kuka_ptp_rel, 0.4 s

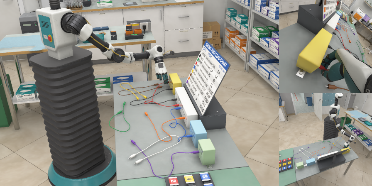R joints 36 13 45 -24 -98 123, 472 -465 37, 8 -7 -99, -64 -77 0, 5, tips 14 36 124, 25 57 125, 10 55 125, -10 40 58, -21 40 53. Torso joints 451. Base. Camera -1057 -1839 969, 61 66 -44, 71 -70 -6

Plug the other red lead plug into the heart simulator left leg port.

PTP_REL {A1 2.17, A2 0.00, A3 -3.81, A4 -0.32, A5 1.68, A6 0.41}
GRIP(0.0)
SET_thumb({thumb_x -0.3, thumb_y 1.3, thumb_z -0.4})
SET_ring({ring_x 0.4, ring_y 1.0, ring_z -0.4})
SET_little({little_x -0.4, little_y 0.9, little_z -1.8})
